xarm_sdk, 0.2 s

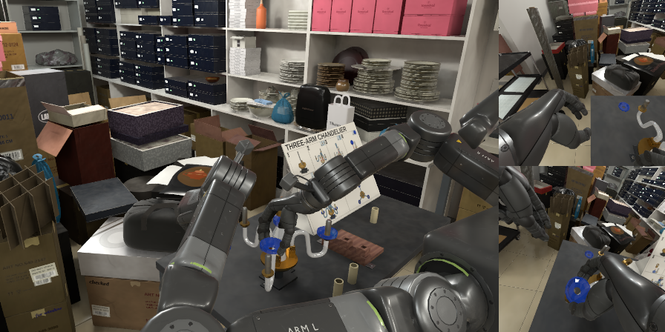R 417 218 196, 0 31 -95, 100 0 0, 49, tips 15 13 125, 24 77 125, 6 77 126, -10 42 56, -22 42 51. L 476 344 251, 30 -41 -86, -81 -58 0, 24, tips 15 -28 124, 24 -66 125, 6 -66 125, -10 -40 66, -22 -39 60. Base. Camera -192 635 666, 81 -47 -36, -50 -87 1
right.set_servo_cartesian([417.5, 218.2, 196.5, -179.9, -18.3, 90.0])
right.set_gripper_position(435)
right.move_thumb(14.6, 12.6, 124.6)
right.move_index(24.0, 76.6, 125.2)
right.move_middle(6.5, 76.9, 125.7)
right.move_ring(-9.9, 42.2, 56.2)
right.move_little(-21.6, 41.6, 51.3)
left.set_servo_cartesian([475.5, 343.6, 251.1, -179.9, -30.3, -54.3])
left.set_gripper_position(209)
left.move_thumb(14.6, -27.7, 124.3)
left.move_index(23.7, -66.3, 125.1)
left.move_middle(5.9, -66.4, 125.4)
left.move_ring(-10.1, -40.2, 65.9)
left.move_little(-21.7, -38.7, 59.7)
base.move(0.0, 0.0, 0.0)

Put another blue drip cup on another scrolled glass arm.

right.set_servo_cartesian([415.6, 226.7, 191.3, -180.0, -18.6, 90.4])
right.set_gripper_position(303)
right.move_thumb(15.2, 25.1, 123.5)
right.move_index(22.7, 70.9, 124.6)
right.move_middle(6.4, 69.9, 124.3)
right.move_ring(-10.4, 41.8, 56.7)
right.move_little(-21.0, 40.8, 52.0)
left.set_servo_cartesian([475.5, 343.2, 250.9, -179.8, -30.3, -54.4])
left.set_gripper_position(210)
left.move_thumb(14.5, -27.9, 124.3)
left.move_index(23.6, -66.8, 125.0)
left.move_middle(6.0, -66.3, 125.5)
left.move_ring(-10.2, -40.1, 65.8)
left.move_little(-21.4, -38.6, 59.8)
base.move(0.0, -0.1, 0.0)
